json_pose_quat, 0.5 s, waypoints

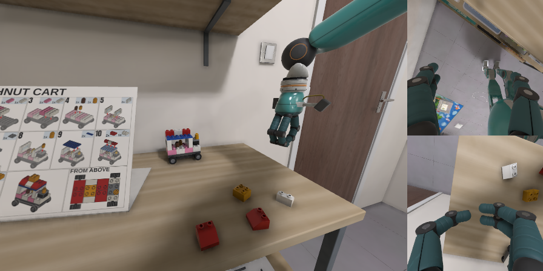R 267 -505 105, -1 0 -100, 20 98 0, 13, tips 0 -15 130, 12 14 131, -12 15 131. L 366 292 221, 1 0 -100, 0 -100 0, 126, tips 0 75 145, 12 -74 147, -12 -74 147. Base. Head -46 15. Camera 170 -67 238, 67 -69 -26, -72 -70 0
{"right": {"position": [0.267, -0.505, 0.105], "rotation": [0.003, -0.098, -0.995, 0.000], "gripper": 0.013, "thumb": [0.000, -0.015, 0.130], "index": [0.012, 0.014, 0.131], "middle": [-0.012, 0.015, 0.131]}, "left": {"position": [0.366, 0.292, 0.221], "rotation": [0.002, -1.000, -0.002, -0.004], "gripper": 0.126, "thumb": [0.000, 0.075, 0.145], "index": [0.012, -0.074, 0.147], "middle": [-0.012, -0.074, 0.147]}, "base": [0.000, 0.000, 0.000], "head": [-0.801, 0.268]}

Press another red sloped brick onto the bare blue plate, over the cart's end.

{"right": {"position": [0.229, -0.517, 0.097], "rotation": [0.003, -0.148, -0.989, 0.000], "thumb": [0.000, -0.016, 0.130]}, "left": {"position": [0.366, 0.292, 0.222]}, "head": [-0.799, 0.269]}
